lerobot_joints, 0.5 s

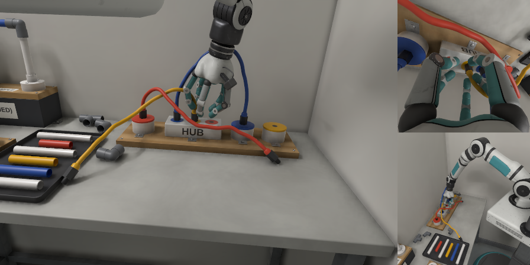R joints -4 58 87 27 34 -100, 651 110 104, 4 25 -97, 14 96 26, 44, tips 0 -27 147, 26 -8 146, 12 29 147, -11 30 147, -26 -9 146. Torso joints 891. Base. Camera 42 -190 321, 82 42 -39, 47 -88 4
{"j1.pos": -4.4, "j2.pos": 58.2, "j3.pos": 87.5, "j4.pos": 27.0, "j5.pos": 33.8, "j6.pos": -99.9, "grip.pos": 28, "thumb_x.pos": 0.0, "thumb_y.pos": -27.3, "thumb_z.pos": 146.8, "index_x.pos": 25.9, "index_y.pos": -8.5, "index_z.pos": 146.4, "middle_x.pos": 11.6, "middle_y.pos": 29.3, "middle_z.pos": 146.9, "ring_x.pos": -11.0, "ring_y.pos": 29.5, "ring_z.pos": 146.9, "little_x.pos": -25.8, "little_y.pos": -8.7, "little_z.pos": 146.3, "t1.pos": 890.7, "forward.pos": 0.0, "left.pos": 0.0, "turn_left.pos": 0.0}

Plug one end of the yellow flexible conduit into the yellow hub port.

{"j1.pos": 1.2, "j2.pos": 56.2, "j3.pos": 95.0, "j4.pos": 30.3, "j5.pos": 30.5, "j6.pos": -109.5, "grip.pos": 23, "thumb_x.pos": 0.0, "thumb_y.pos": -26.6, "thumb_z.pos": 146.8, "index_x.pos": 25.3, "index_y.pos": -8.4, "index_z.pos": 146.4, "middle_x.pos": 12.2, "middle_y.pos": 24.3, "middle_z.pos": 146.1, "ring_x.pos": -11.3, "ring_y.pos": 23.1, "ring_z.pos": 145.5, "little_x.pos": -25.2, "little_y.pos": -8.5, "little_z.pos": 146.3, "t1.pos": 890.9, "forward.pos": -0.1, "left.pos": -0.3, "turn_left.pos": -0.1}
